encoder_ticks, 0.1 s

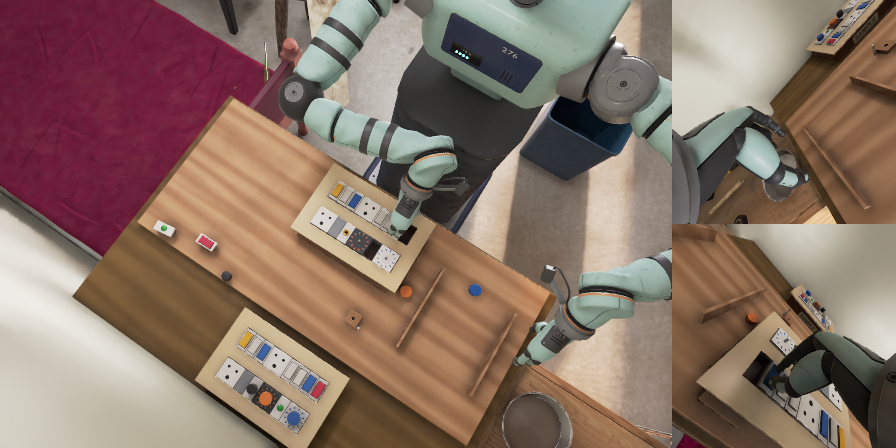R joints 74 24 -69 113 80 -128 140, 422 34 88, 1 1 -100, 100 0 1, 2, tips 13 29 104, 13 50 105, 5 36 63. L joints 69 92 -63 113 88 -64 65, 510 350 171, 1 0 -100, -100 1 -1, 36, tips 13 -6 104, 13 -73 105, 5 -37 63. Torso joints 255. Base. Camera 708 57 1107, -20 -13 -97, -55 83 0
2892,2319,1263,3337,2960,591,3636,2,13,29,104,13,50,105,5,36,63,2834,3095,1331,3336,3048,1320,2790,36,13,-6,104,13,-73,105,5,-37,63,255,0,0,2048

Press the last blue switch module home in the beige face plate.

2879,2316,1255,3328,2942,606,3623,3,13,28,105,14,50,106,5,36,63,2836,3092,1331,3330,3051,1318,2786,36,13,-6,104,13,-73,105,5,-36,63,254,0,0,2048
